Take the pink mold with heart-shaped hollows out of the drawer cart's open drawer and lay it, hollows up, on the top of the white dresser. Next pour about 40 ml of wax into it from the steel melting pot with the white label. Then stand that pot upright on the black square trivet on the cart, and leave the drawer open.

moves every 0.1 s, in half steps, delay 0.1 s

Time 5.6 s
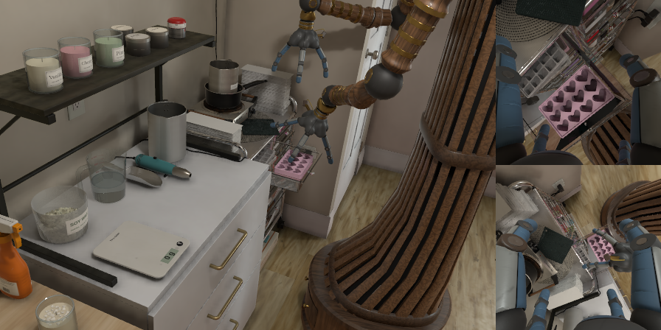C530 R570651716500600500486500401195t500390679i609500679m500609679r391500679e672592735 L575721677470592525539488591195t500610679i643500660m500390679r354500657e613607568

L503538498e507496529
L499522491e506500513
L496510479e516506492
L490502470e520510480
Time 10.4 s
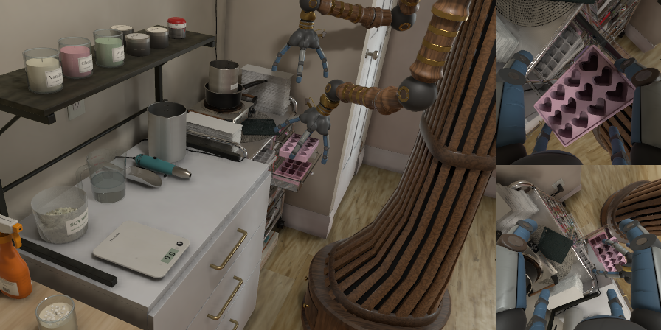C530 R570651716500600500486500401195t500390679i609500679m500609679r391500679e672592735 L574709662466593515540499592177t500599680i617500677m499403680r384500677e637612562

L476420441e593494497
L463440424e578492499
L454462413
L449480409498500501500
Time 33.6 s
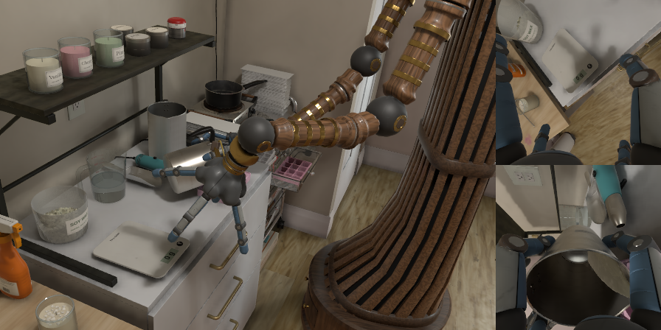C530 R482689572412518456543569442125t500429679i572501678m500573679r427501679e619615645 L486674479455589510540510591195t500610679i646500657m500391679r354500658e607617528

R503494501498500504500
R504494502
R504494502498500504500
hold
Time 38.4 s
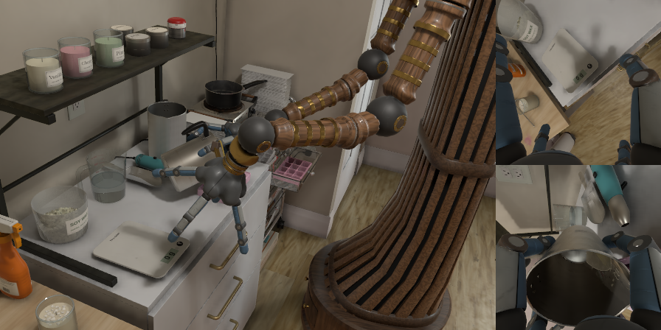C530 R480684571416534458553566447125t500429678i572501678m500574679r427501679e625617644 L486674479455589510540510591195t500610679i646500657m500391679r354500658e607617528

R501476497505500490500
R499464498508500483500
R500458504511502476500
R504452514513504472500
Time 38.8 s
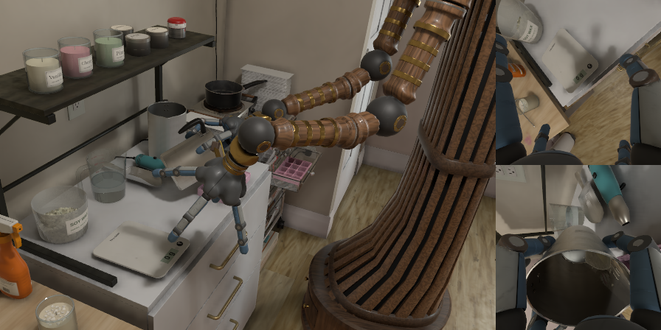C530 R480680571419543459559564450125t500430678i572501678m500574679r427501679e627617641 L486674479455589510540510591195t500610679i646500657m500391679r354500658e607617528

R511452528514506470500
R519454545511510469500
R527456556509514470500
R534460564509516470500
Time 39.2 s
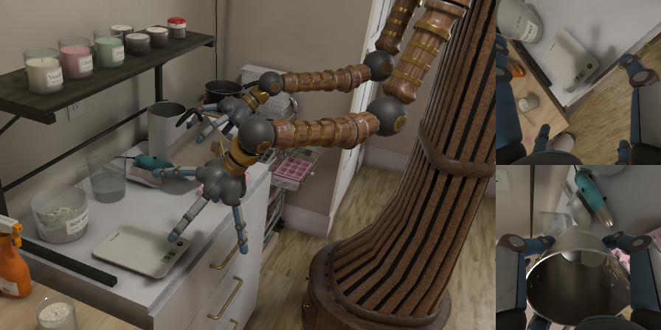C530 R483671578431566470571551452125t500430678i572501678m500574679r427501679e629617639 L485674479455589510540510591195t500610679i646500657m500391679r354500658e607617528

R537462569509518470500
R538466570508520468500
R538468573507520470500
R539470575506522472500
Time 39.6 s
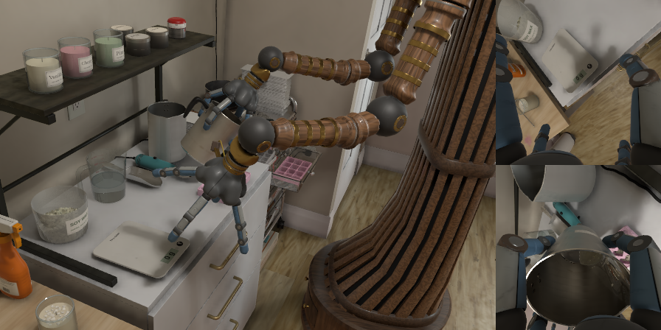C530 R491665592444581482574539446125t500430678i572501678m500574679r427501679e629617639 L486674480455589510540510591195t500610679i646500657m500391679r354500658e607617528

R538474578504524473500
R537478579501528476500e486492490
R535480580500530478500
R535484577500530481500
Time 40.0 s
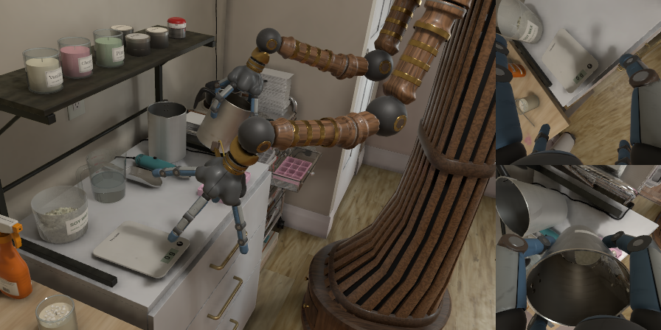C530 R500660611461592494568524431125t500429678i571501678m500574679r427501679e628616639 L485674479455589510540510591195t500610679i646500657m500391679r354500658e607617528

R534488578498532482500
R532492575496532483500
R531494570496532486500e493496493
R531494570496534486500e493496490
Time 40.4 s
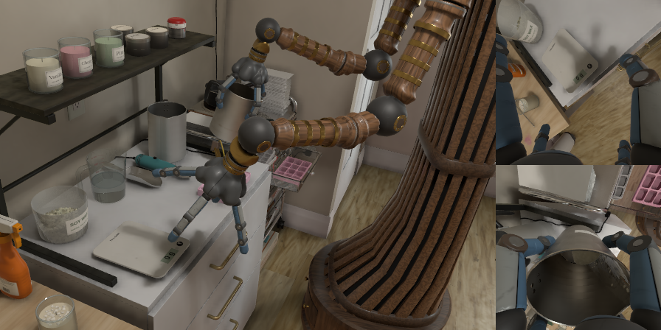C530 R507658627472596500552515416125t500429678i571501678m500574679r427501679e627617641 L486674480455589510540510591195t500610679i646500657m500391679r354500658e607617528

R530494569495534489500e491496497
R529496571495534489500e489498502
R529496571495534489500e488498503
R528496570495536489500e486496504
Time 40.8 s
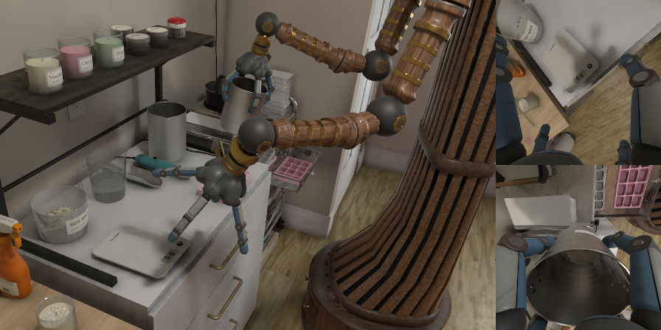C530 R513658640480598501533508406125t500429678i571501678m500574679r427501679e628617641 L486674479455589510540510591195t500610679i646500657m500391679r354500658e607617528

R528496570495536489500
R528496570495534489500
R529496571495534489500
R528496573496534491500
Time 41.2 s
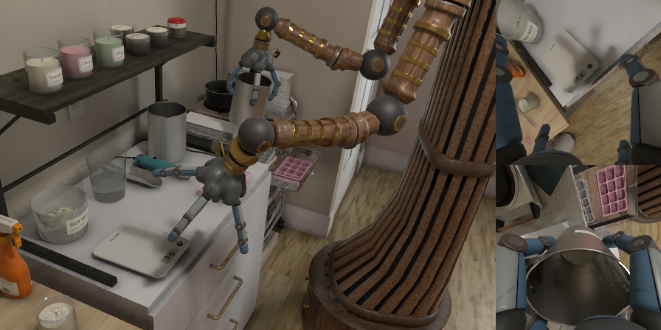C530 R520658658490600501503501400125t500429678i571501678m500574679r427501679e626617644 L486674480455589510540510591195t500610679i646500657m500391679r354500658e606617528

R527496571497534492500i468501494m502467495r531499496
R525498572498534494500e484496501
R525498572497534495500e483494499
R525500572497536495500e482494502
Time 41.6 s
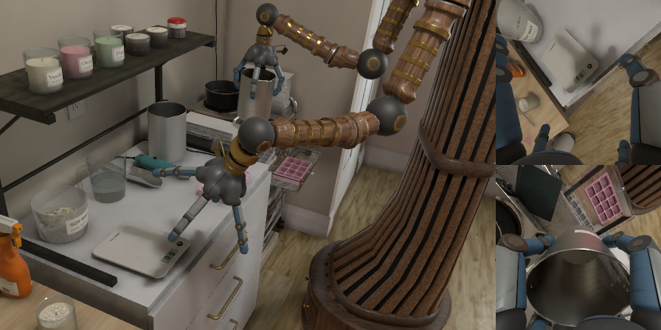C530 R525658673496600500477499403125t500429678i571501678m500574679r427501679e625617646 L486674480455589510540510591195t500610679i646500657m500391679r354500658e606617528

R524502570500536496500
R523502569501536497500
R521500570499536498500
R519500566500536500500
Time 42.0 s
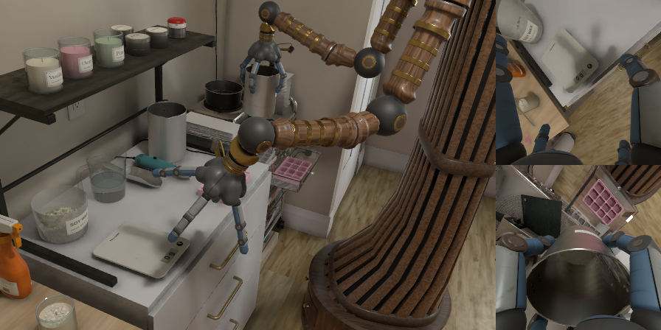C530 R529659687499600499453499411125t500429678i571501678m500574679r427501679e623617648 L486674479455589510540510591195t500610679i646500657m500391679r354500658e606617528

R519502566500536500500e478492500
R518502565500536500500
R518502565500536500500
R517504567502536499500
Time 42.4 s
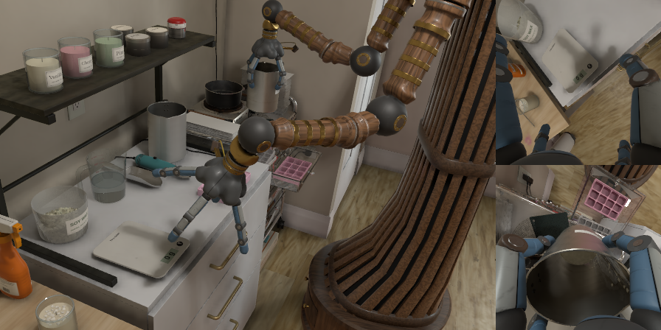C530 R533660701499600498431498428125t500429678i571501678m500573679r427501679e619616649 L486674480455589510540510591195t500610679i646500657m500391679r354500658e606617528

R517504567502536499500
R518508565501536502500e473490506
R517516563501536502500e473490506
R515536560502534499500e475490509
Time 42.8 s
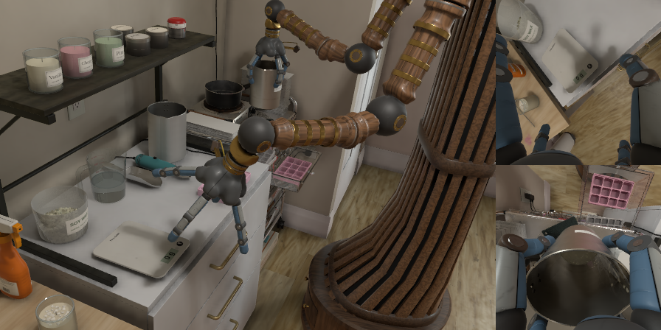C530 R536662716499600499413498450125t500429678i571501678m500573679r427501679e615615651 L486674480455589510540510591195t500610679i646500657m500391679r354500658e606617528

R510554553502534499500
R506574534501528502500r532500495
R501586516501518502500
R497580507503512501500e497500507
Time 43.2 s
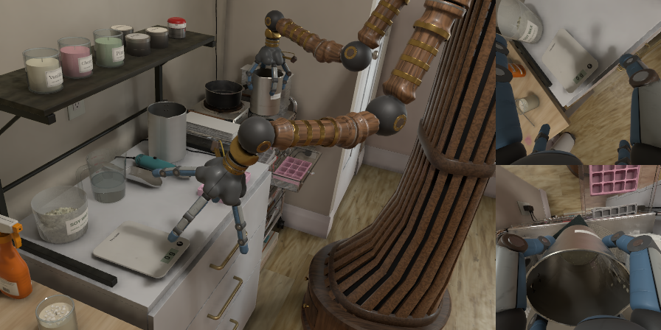C530 R538675726499600499404499473125t500429678i571501678m500574679r427501679e611614653 L486674480455589510540510591195t500610679i646500657m500391679r354500658e606617528

R497568502501510502500e500502512
R499556498e505506516
R503546501
R503530501
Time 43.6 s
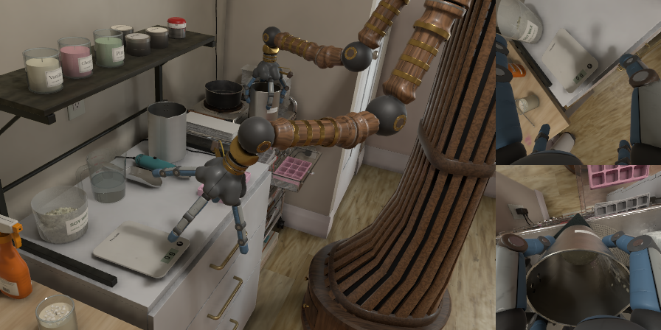C530 R537692727499600499402499481125t500429678i571501678m500574679r427501679e613615655 L486674479455589510540510591195t500610679i646500657m500391679r354500658e606617528

R503518501500500500500
hold
hold
R503500501
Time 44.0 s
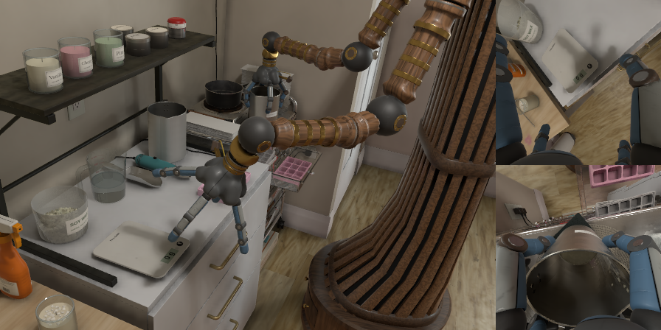C530 R537696727499600499402499481125t500429678i571501678m500574679r427501679e613615656 L486674479455589510540510591195t500610679i646500657m500391679r354500658e606617528

R503500501500500500500
hold
hold
hold
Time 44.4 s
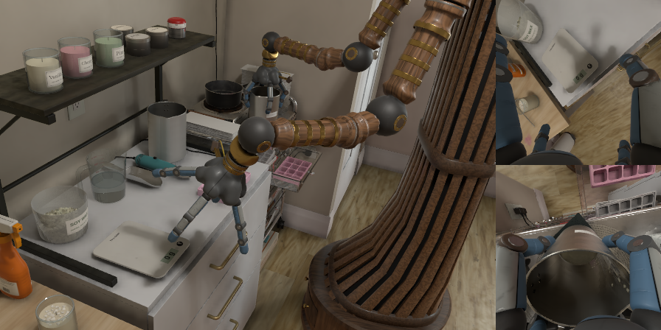C530 R537696727499600500402499481125t500430678i571501678m500574679r427501679e614615656 L486674479455589510540510591195t500610679i646500657m500391679r354500658e606617527

hold
hold
hold
hold
